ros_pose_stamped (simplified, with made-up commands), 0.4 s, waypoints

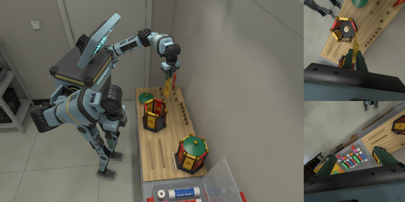R 379 -453 592, 0 0 -100, 0 100 0, 110. L 503 131 464, -1 0 -100, 75 66 0, 12. Base. Camera 605 -877 1273, -14 68 -72, 97 24 4
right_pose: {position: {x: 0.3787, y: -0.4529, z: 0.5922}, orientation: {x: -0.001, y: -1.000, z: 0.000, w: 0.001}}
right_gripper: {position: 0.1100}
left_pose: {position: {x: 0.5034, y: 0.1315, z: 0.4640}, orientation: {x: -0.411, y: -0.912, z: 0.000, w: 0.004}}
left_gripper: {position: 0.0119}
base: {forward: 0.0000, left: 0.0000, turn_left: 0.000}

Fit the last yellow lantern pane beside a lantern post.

right_pose: {position: {x: 0.3785, y: -0.4529, z: 0.5924}, orientation: {x: -0.001, y: -1.000, z: 0.000, w: 0.001}}
left_pose: {position: {x: 0.5072, y: 0.1164, z: 0.3020}, orientation: {x: -0.568, y: -0.823, z: 0.002, w: -0.006}}
left_gripper: {position: 0.0000}
base: {forward: 0.0001, left: -0.0001, turn_left: 0.000}
